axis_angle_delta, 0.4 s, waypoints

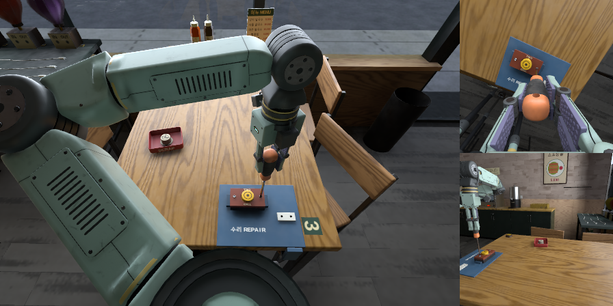R 536 -87 203, 0 0 -100, 39 -92 0, 30. Base. Head 0 50. Camera 233 0 596, 64 0 -77, 0 -100 0

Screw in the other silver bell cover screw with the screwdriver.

position: 0.2 0.1 -0.2; rotation: 0.00 0.00 -1.00 54.0; gripper: 2.2
base: 0.0 0.0 0.0
